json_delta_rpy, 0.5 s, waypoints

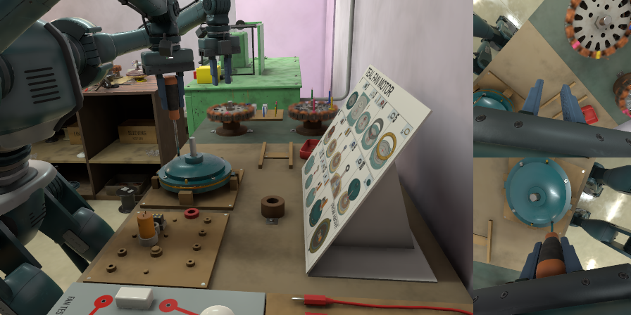R 332 106 188, 0 0 -100, -86 -51 0, 29. L 407 349 196, 0 0 -100, 82 58 0, 30. Base. Camera 616 -746 386, -15 92 -36, 99 14 -5

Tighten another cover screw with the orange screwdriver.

{"right": {"position": {"x": 0.1, "y": -0.3, "z": 3.6}, "rotation": {"roll": 0.0, "pitch": 0.0, "yaw": 22.4}, "grip": 0.00}, "left": {"position": {"x": 0.3, "y": 0.2, "z": 0.0}, "rotation": {"roll": 0.1, "pitch": 0.0, "yaw": 0.1}}}
